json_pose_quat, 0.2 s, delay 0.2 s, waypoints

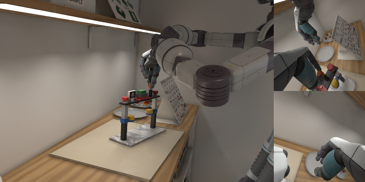R 689 -24 1142, 0 0 -100, 94 -33 0, 21, tips 21 37 153, 34 79 154, 9 79 155. L 635 121 1101, 3 1 -100, -63 78 -2, 8, tips 22 -37 153, 24 -76 155, 9 -56 79. Base. Camera 303 1468 1327, 28 -94 -19, -95 -30 5
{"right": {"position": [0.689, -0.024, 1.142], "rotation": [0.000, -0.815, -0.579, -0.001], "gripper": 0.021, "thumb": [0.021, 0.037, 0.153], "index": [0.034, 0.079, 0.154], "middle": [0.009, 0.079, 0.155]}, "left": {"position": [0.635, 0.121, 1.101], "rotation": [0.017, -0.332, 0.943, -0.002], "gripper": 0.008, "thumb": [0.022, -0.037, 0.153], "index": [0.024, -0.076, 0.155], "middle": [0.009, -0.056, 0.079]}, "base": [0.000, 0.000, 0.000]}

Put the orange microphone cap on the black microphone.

{"right": {"rotation": [-0.002, -0.815, -0.579, 0.002], "gripper": 0.022, "index": [0.034, 0.080, 0.154], "middle": [0.009, 0.080, 0.155]}, "left": {"position": [0.635, 0.122, 1.093], "gripper": 0.000, "thumb": [0.022, -0.046, 0.150], "index": [0.025, -0.068, 0.153]}}
